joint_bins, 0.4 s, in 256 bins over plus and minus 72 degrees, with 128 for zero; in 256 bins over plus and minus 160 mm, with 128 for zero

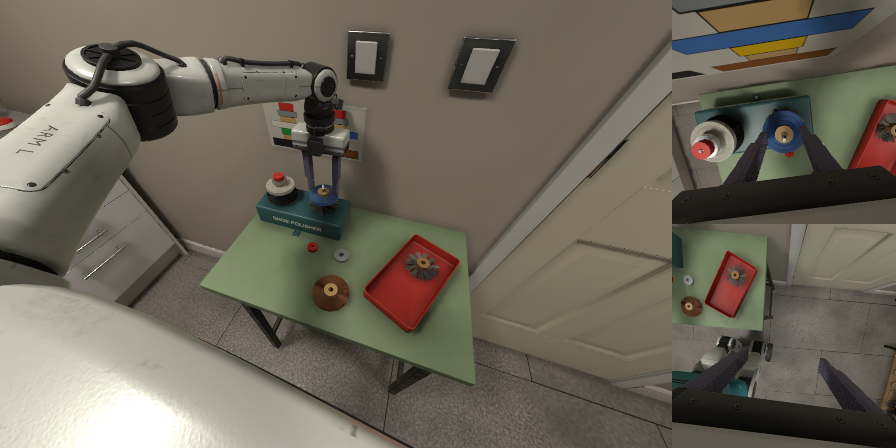R joints 143 67 -105 115 -56 112 -128, 320 -312 373, 0 0 -100, 0 -100 0, 128. L joints 101 29 -112 61 107 -81 32, 595 253 149, 0 0 -100, 6 -100 0, 61. Torso joints 338. Base. Head 22 48. Camera 143 30 546, 62 25 -74, 38 -93 0

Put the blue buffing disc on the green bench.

128 128 128 128 128 128 128 255 127 128 128 128 127 129 128 41 128 128 128 128 128 128
